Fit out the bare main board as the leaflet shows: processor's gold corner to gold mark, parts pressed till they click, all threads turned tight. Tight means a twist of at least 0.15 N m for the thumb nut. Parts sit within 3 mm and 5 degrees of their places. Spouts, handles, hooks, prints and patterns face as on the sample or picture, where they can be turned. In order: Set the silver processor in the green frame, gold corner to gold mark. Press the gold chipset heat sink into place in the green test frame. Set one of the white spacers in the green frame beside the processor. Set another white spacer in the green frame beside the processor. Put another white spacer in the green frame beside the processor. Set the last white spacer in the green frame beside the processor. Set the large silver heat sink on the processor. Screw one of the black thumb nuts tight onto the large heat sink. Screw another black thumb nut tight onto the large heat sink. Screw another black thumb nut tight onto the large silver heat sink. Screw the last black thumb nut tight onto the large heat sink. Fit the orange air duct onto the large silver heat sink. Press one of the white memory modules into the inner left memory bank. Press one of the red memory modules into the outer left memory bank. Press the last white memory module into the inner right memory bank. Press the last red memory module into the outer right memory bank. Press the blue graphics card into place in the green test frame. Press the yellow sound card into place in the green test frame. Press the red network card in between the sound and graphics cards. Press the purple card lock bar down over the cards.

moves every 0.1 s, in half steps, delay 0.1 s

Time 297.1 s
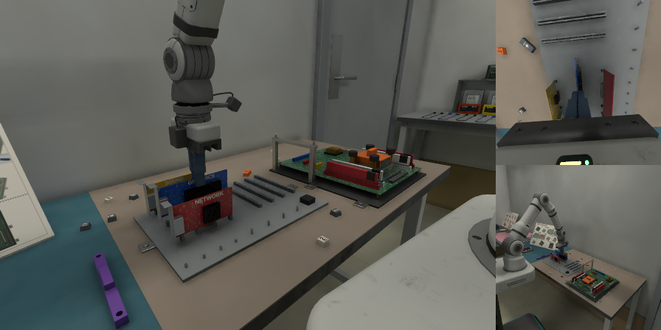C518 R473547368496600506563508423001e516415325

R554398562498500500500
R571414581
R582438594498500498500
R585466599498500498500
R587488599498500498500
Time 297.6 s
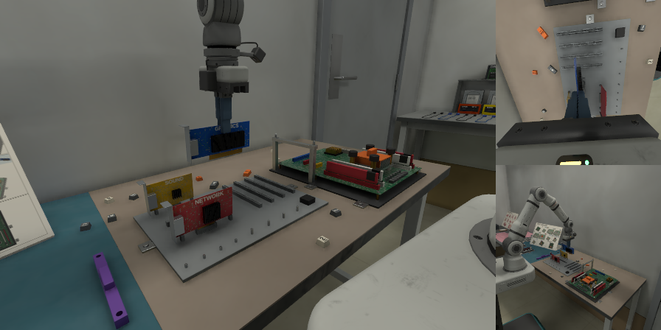C518 R489524385496600505563507423001e532407323

R587498599498500498500
R587500599
R587500599500500498500
R587500599498500498500
R587500599
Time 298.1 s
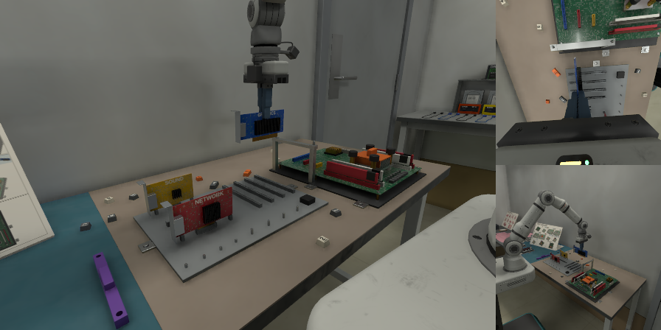C518 R512522412497600504563504423001e540413337

R587502599500500498500
R587500597500500498500
R584500595
R571508581500500498500
R554522562
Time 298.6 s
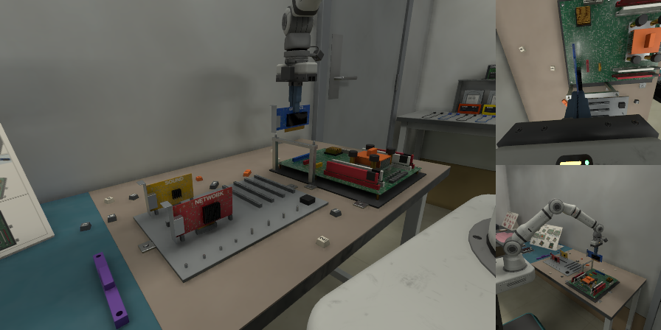C518 R536522438499600502564502423001e550426354

R531546537500500498500
R514568516
R505578505
R500572500
R500550498
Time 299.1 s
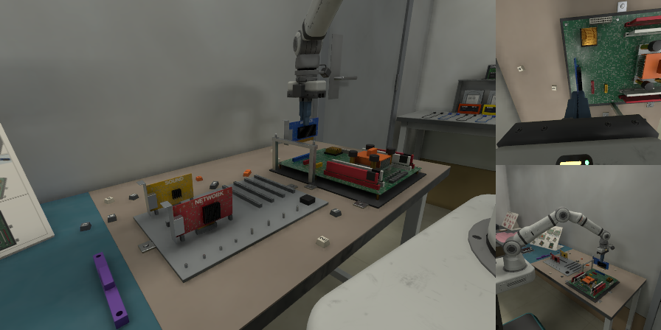C518 R544536448500600502564501423001e553438364

R498524498
R500506500
R500500500
hold
hold
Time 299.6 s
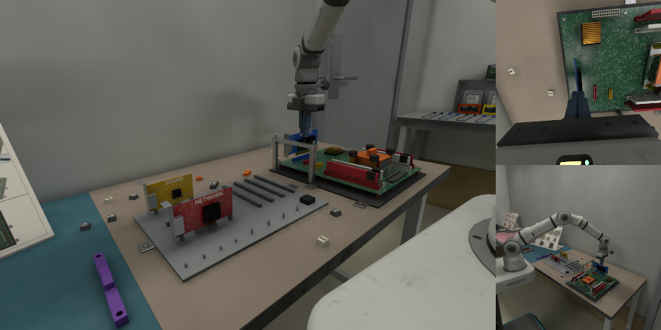C518 R544543448500600502564501423001e552442366

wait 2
R498498498
R497500495
R495502493498502498500
R493502493
R495502495
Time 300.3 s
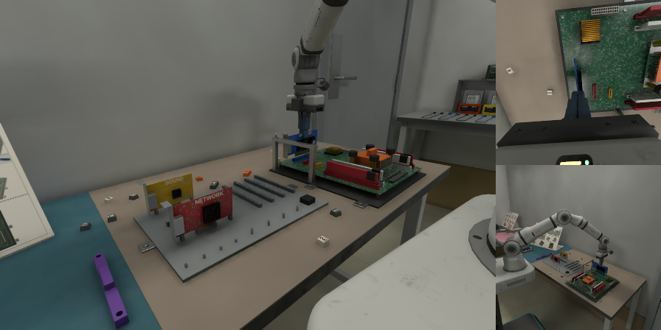C518 R543544447501600501563500422001e552441365

R500504498
R502506500
R500506500
R500506500
R500510500
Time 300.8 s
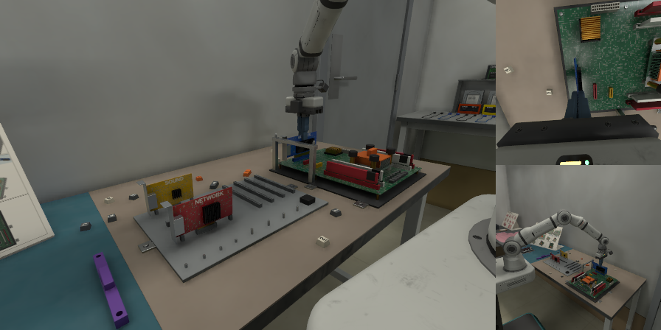C518 R542545447501600501563500422001e551442366

R500510500
R500506500
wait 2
R500506500
R500510500
R500516500
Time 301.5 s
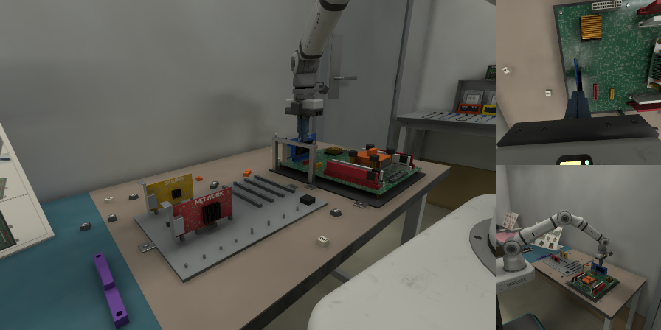C518 R542547447501600501563501422001e551443366

R500520500
R500524500
R500530500
R500534500
R500540500
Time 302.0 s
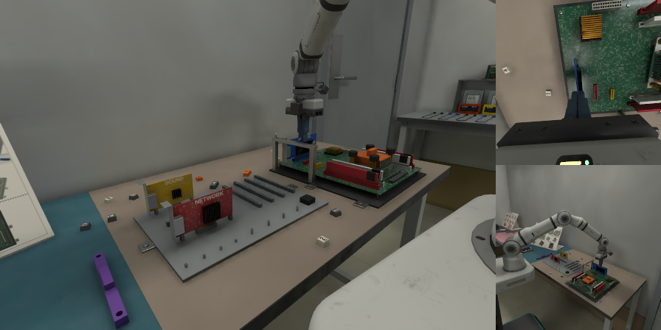C518 R542547447500600502563501422001e551443366

R500544500
R500550500
R502552500
R499504506498500500500
hold
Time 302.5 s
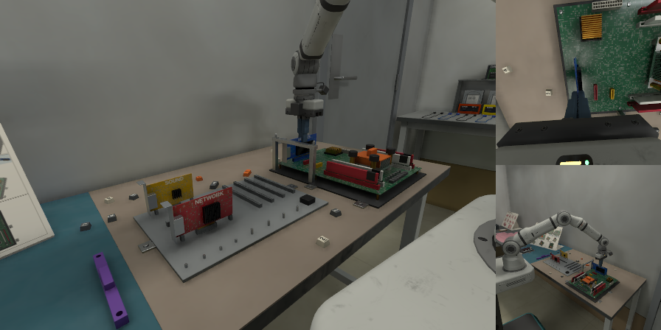C518 R542547447500600501563501422001e551444367

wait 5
R499502506
R499500506
hold
hold
R500500502500500500500
hold
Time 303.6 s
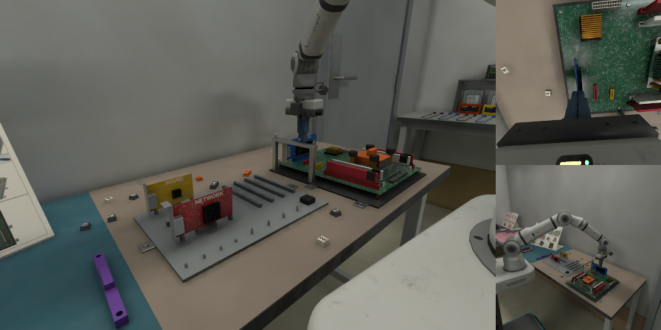C518 R542547447501600501563500422001e551443366

hold
hold
R500498500
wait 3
R500500500500500500511
hold
hold
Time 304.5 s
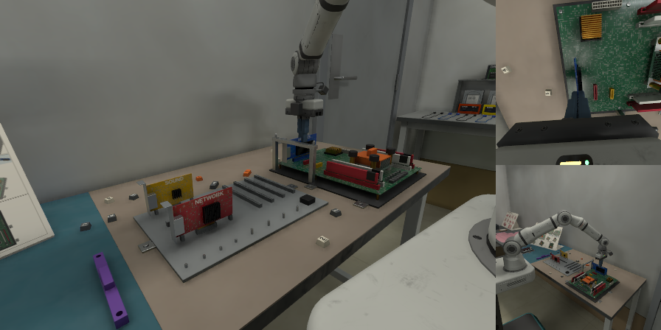C518 R542547447500600501563500422003e552443366

hold
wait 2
R498490502
R494476501
R480454487502500500500
R462440466
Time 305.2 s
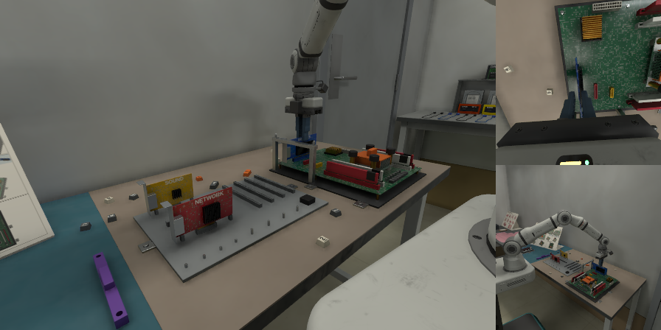C518 R542545447500600501563500422012e551442366

R437446445502500502500
R417468430
R406486420
R403494416502500502500
R401498415
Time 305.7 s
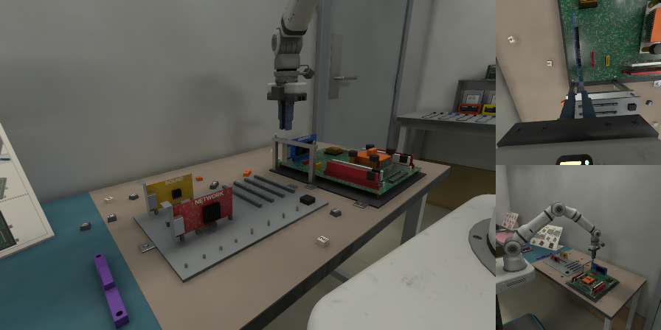C518 R527534434499600502563502422012e543428354

R401498415
R401498415500500502500
R403498416502500502500
R403498416502500502500
R401500415
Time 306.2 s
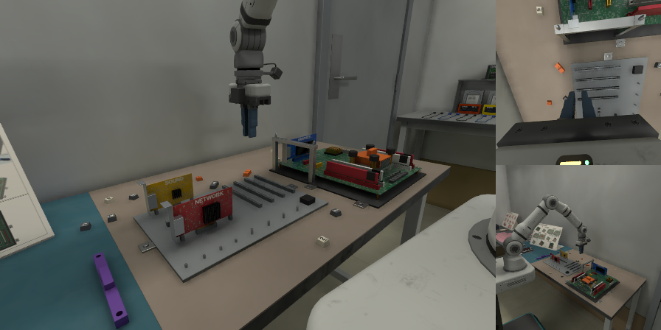C518 R497534409498600504563505422012e531419341

R401500415499500504500
R403500416501500504500
R405500416
R408504420502498502500
R424520435
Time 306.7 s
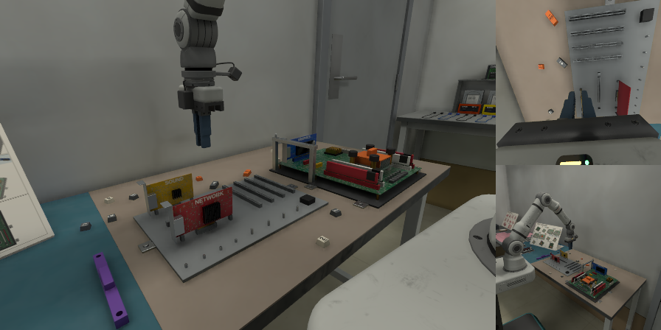C518 R473534388496600505563507422012e519416329

R444534452500500502500
R467534473
R486524488
R497512495
R500504500
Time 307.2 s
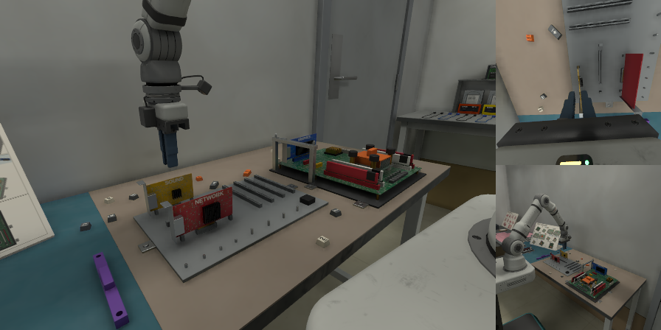C518 R457541375495600506563508423012e510419326

hold
hold
hold
R500502500
R500510498
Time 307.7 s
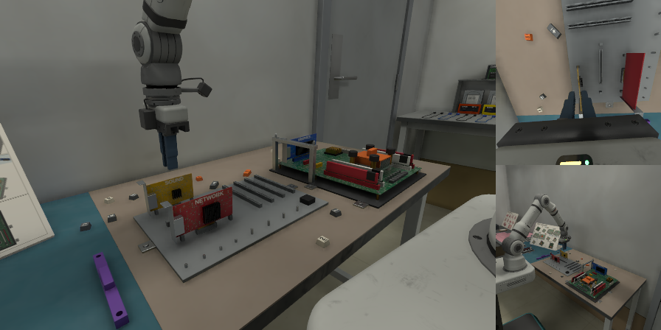C518 R457541375495600506563508423012e510420326

R500522498
R500534498
R500538500500500498500
R498536502
R498526502
